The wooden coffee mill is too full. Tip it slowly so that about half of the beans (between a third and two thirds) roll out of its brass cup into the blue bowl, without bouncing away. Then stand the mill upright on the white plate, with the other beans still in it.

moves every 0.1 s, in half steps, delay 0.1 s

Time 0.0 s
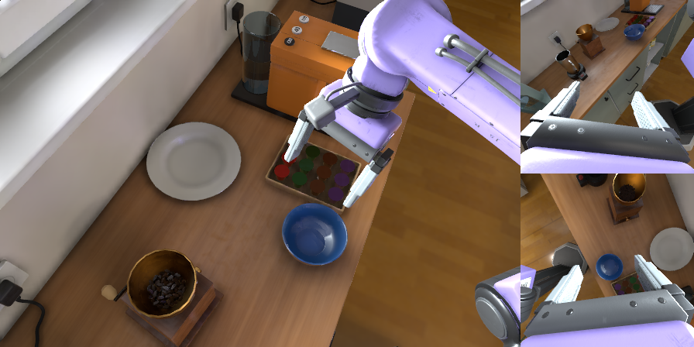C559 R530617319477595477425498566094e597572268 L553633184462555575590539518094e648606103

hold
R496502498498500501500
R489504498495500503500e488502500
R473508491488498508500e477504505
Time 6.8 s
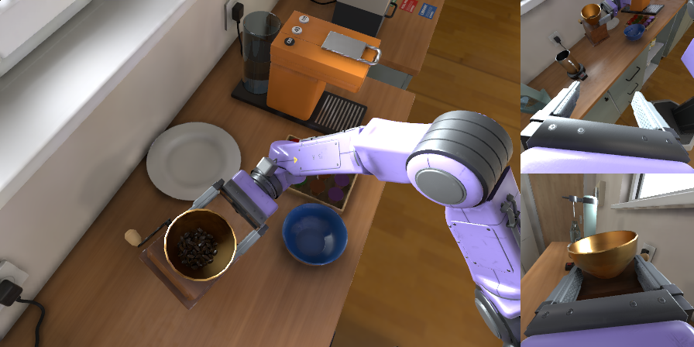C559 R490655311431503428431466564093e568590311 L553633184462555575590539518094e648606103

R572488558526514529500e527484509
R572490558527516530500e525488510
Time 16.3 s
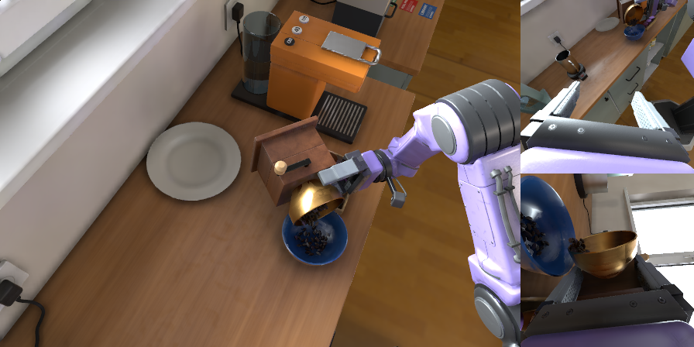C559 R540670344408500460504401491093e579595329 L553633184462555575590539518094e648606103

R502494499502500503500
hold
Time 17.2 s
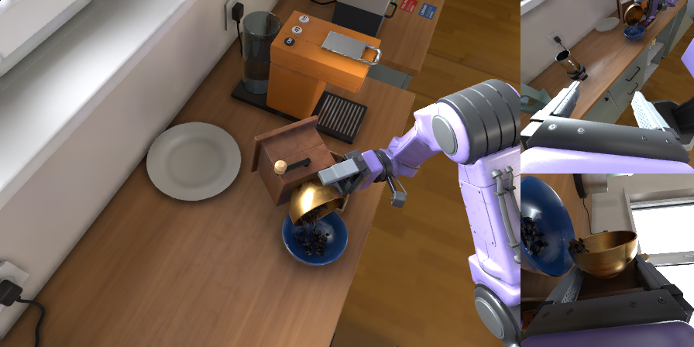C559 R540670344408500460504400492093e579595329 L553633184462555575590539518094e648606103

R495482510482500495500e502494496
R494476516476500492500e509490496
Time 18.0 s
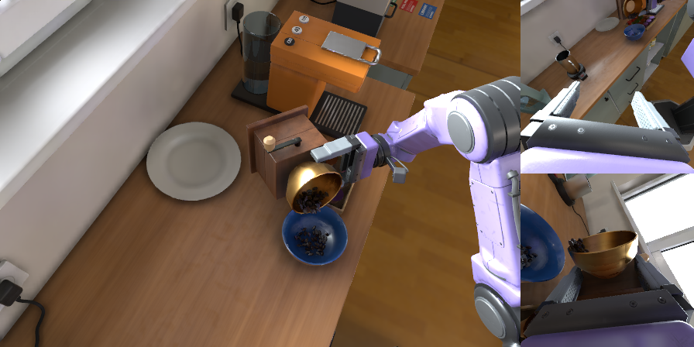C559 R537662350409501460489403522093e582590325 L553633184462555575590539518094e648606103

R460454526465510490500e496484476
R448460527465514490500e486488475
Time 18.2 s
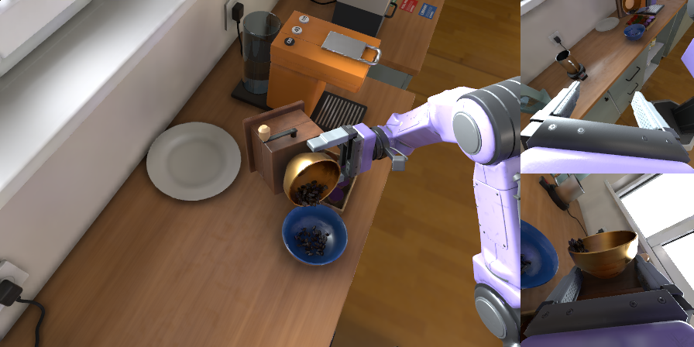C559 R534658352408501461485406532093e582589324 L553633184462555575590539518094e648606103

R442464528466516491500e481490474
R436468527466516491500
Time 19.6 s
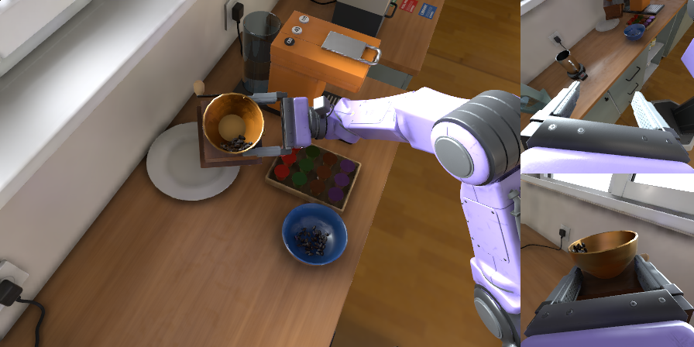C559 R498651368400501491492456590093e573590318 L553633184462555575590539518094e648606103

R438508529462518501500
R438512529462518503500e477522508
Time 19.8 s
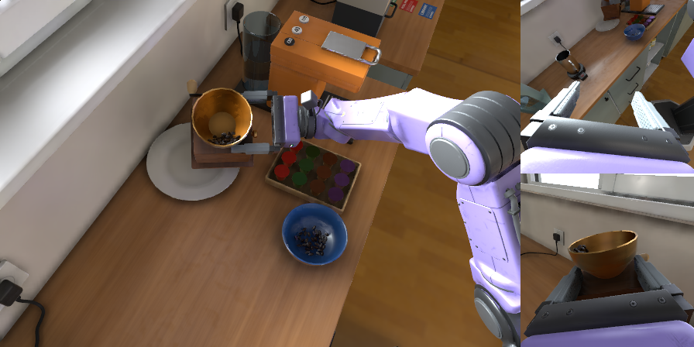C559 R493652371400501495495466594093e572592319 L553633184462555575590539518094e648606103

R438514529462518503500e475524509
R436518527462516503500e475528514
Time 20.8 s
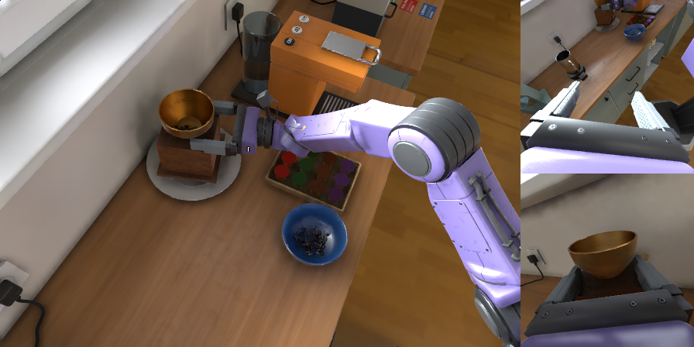C559 R477666378401501511511500599092e566603327 L552633184462555575590539518094e648606103

R503512498e501510509
R503506498e502506506
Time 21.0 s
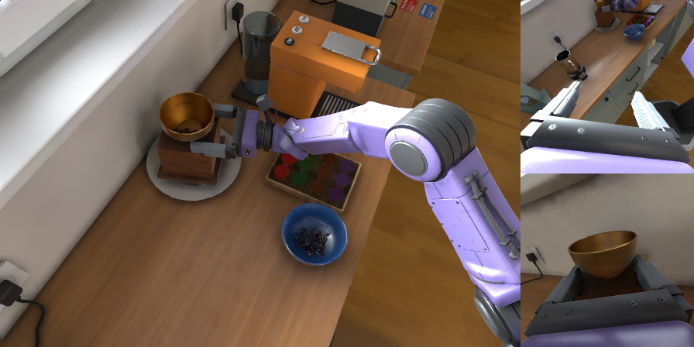C559 R477667378401501511511500599092e566604327 L552633184462555575590539518094e648606103

Re502502503
hold
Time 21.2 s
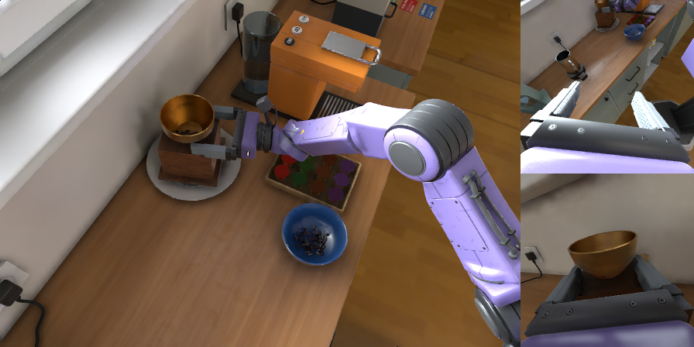C559 R477668378401501511511500599092e566605328 L553633184462555575590539518094e648606103

hold
R501500497499500498510
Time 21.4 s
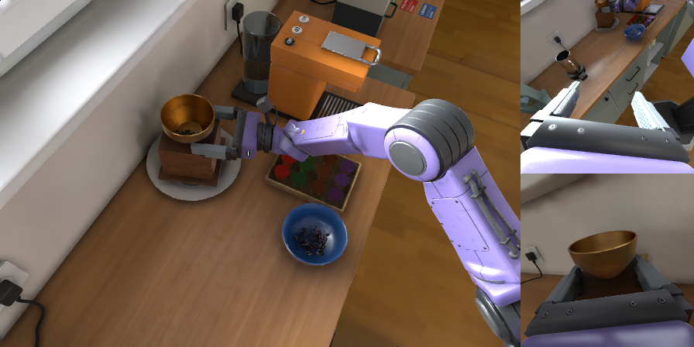C559 R477668378401501511511500599092e566605328 L553633184462555575590539518094e648606103

hold
R503498498
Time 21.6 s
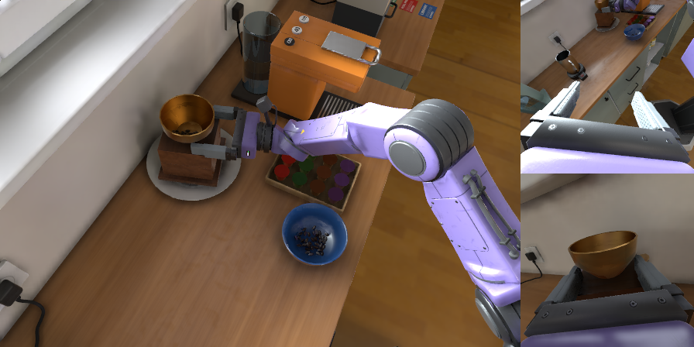C559 R477668378401502511511500599094e566604327 L553633184462555575590539518094e648606103

R508498497
R517496496
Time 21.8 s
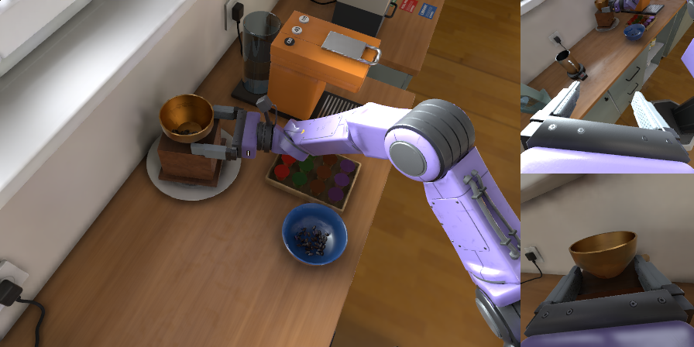C559 R477668378401502511511501599094e566604327 L553633184462555575590539518094e648606103

R530492495
R542486494
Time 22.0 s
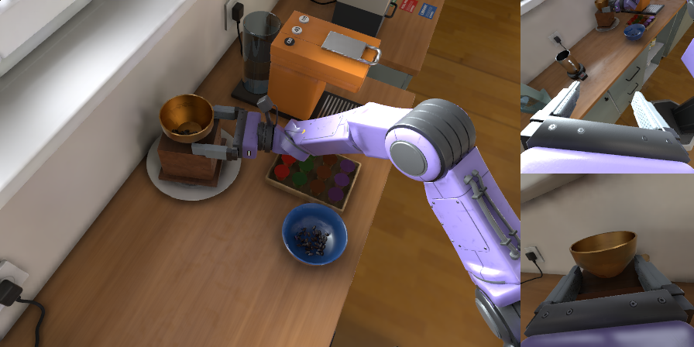C559 R478668378401502511511501599094e567603327 L553633184462555575590539518094e648606103

R555476493501500494500
R562468493500500486500
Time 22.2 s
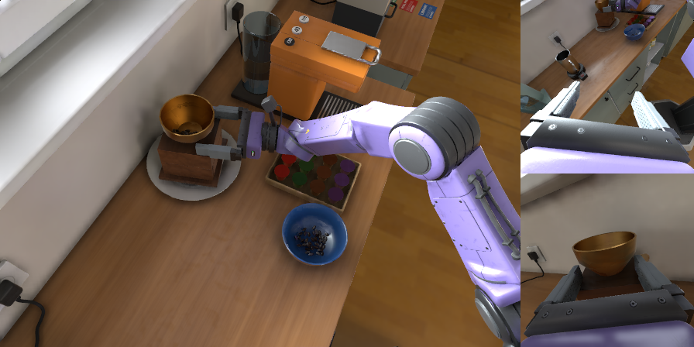C559 R482667377401502511511500599094e569601327 L553633184462555575590539518094e648606103

R562458493497500473500
R559452495495500463500
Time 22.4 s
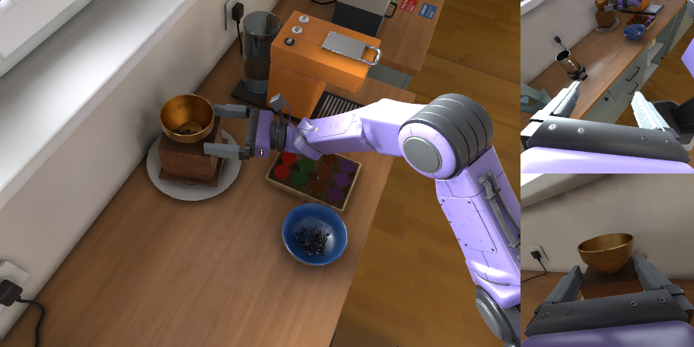C559 R487664377401506511511500599094e570596323 L553633184462555575590539518094e648606103

R558446493495500456500e501432399
R556444494494500451500
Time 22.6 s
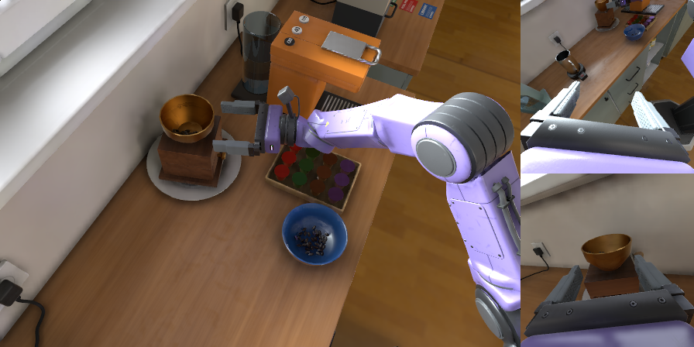C559 R491660376402516510510500599094e571590316 L553633184462555575590539518094e648606103

R553448494496500453500
R547454496496500457500
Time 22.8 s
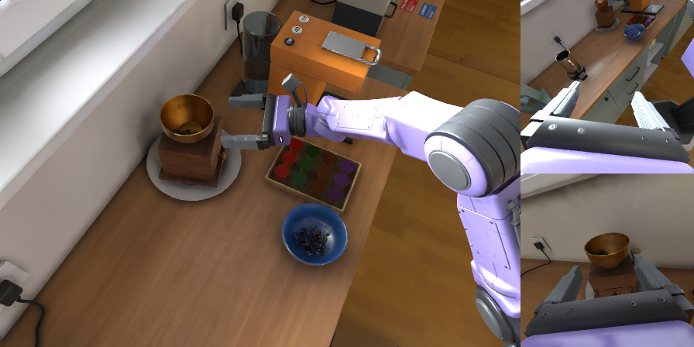C559 R496656376405529510510500599094e571586308 L553633184462555575590539518094e648606103

R537464498497502466500
R524474501497502478500
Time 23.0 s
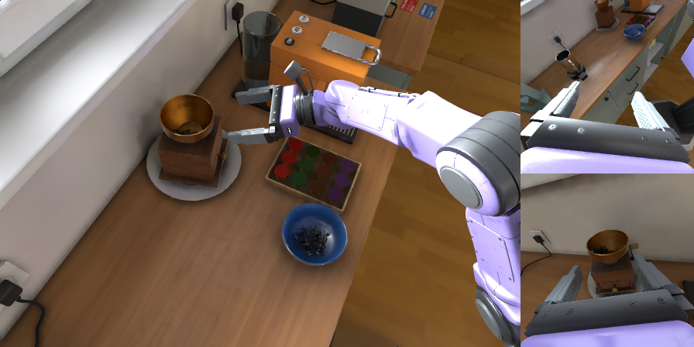C559 R499652375409540509510500599094e571584303 L553633183462555575590539518094e648606103

R513486501498500487500
hold
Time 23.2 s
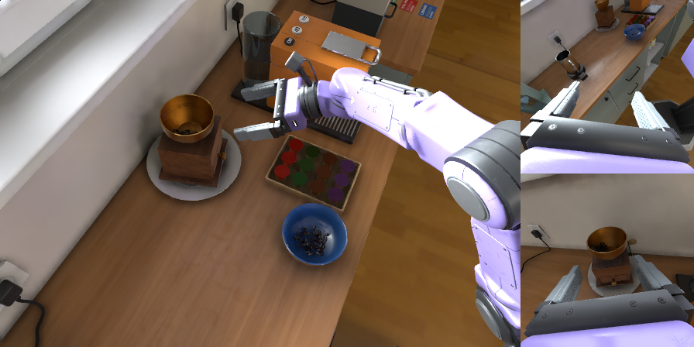C559 R501650375411545510511500599094e571583300 L553633184462555575590539518094e648606103

hold
hold
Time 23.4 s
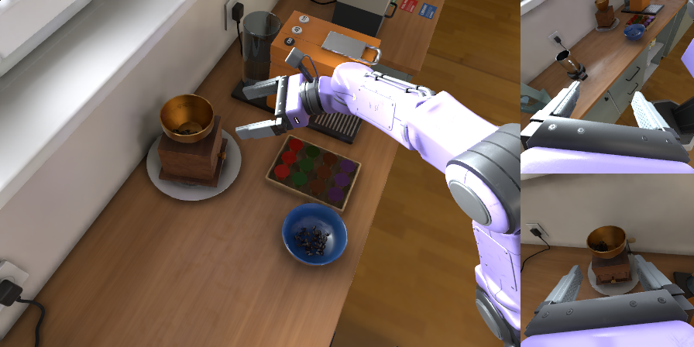C559 R502650375412547509511500599094e571583300 L553633184462555575590539518094e648606103

hold
hold
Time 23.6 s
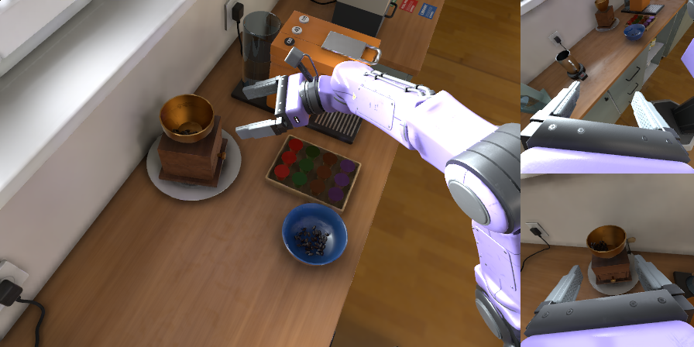C559 R502650375412547509510500599094e571583300 L553633184462555575590539518094e648606103

hold
R499502498
R497502499
hold
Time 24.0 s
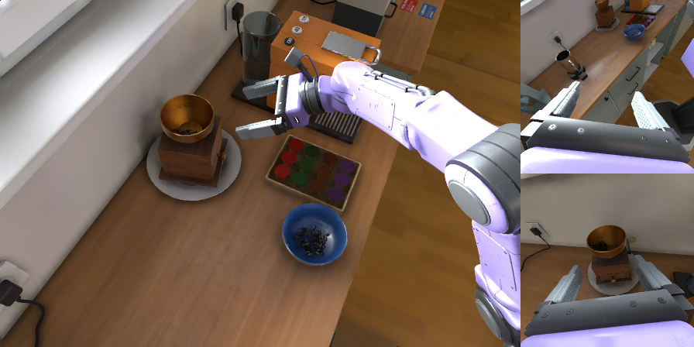C559 R502650375412547509510500599094e571583300 L553633184462555575590539518094e648606103

hold
hold
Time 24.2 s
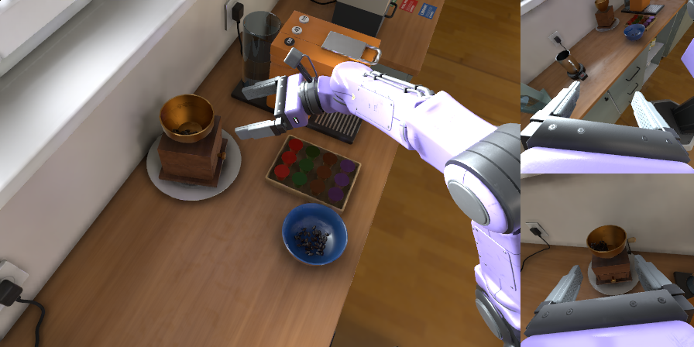C559 R501650375412547509510500599094e571583300 L553633184462555575590539518094e648606103

hold
hold
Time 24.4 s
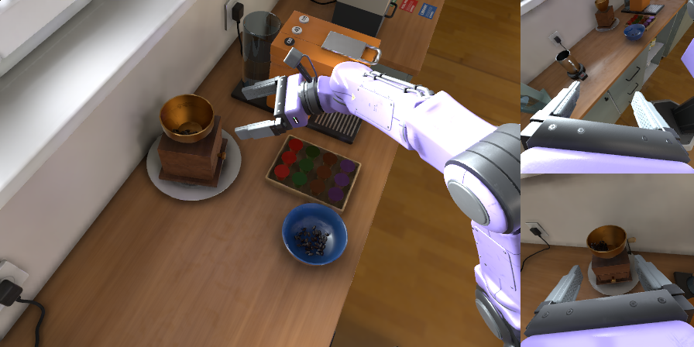C559 R501650375412547509510500599094e571583300 L553633184462555575590539518094e648606103

hold
hold
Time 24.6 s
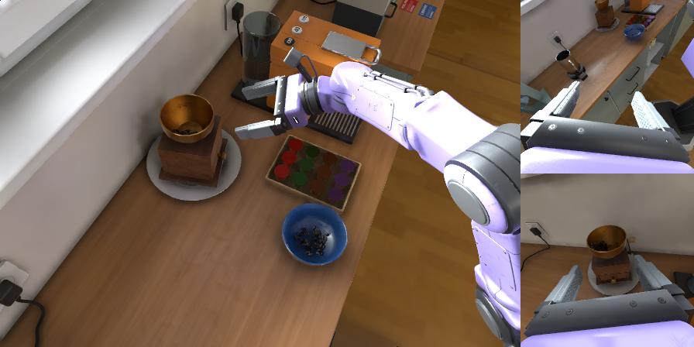C559 R501650375412547509510500599094e571583300 L553633184462555575590539518094e648606103

hold
hold
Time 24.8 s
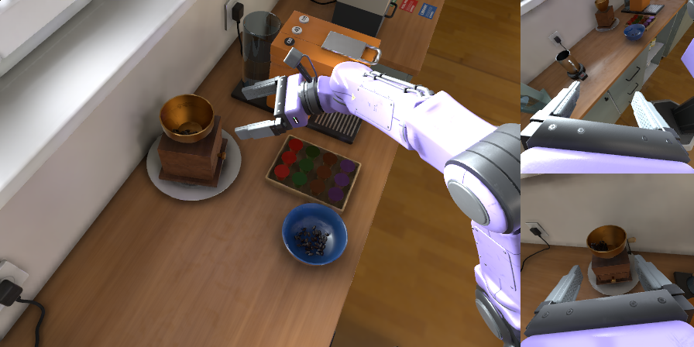C559 R501650375412547509510500599094e571583300 L553633184462555575590539518094e648606103

done
